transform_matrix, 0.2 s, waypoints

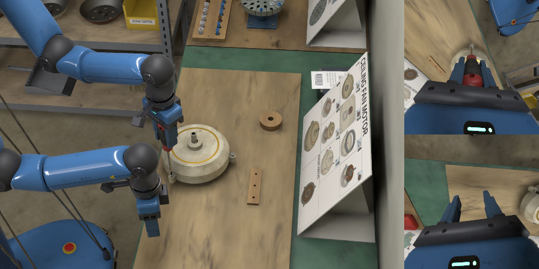R 490 -230 139, 0 0 -100, -15 99 0, 52. L 512 -19 202, 0 -1 -100, -72 69 0, 33. Base. Camera 717 -1154 1436, -7 68 -73, 100 4 -6
right matrix: -0.989 -0.149 -0.001 0.490 -0.149 0.989 -0.001 -0.230 0.001 -0.001 -1.000 0.139; gripper: 0.052
left matrix: -0.692 -0.722 -0.005 0.512 -0.722 0.692 -0.012 -0.019 0.012 -0.005 -1.000 0.202; gripper: 0.033
base: 0.000 0.000 0.000

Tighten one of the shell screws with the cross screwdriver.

left matrix: -0.276 -0.961 -0.011 0.512 -0.961 0.276 -0.010 -0.018 0.012 0.008 -1.000 0.202; gripper: 0.000
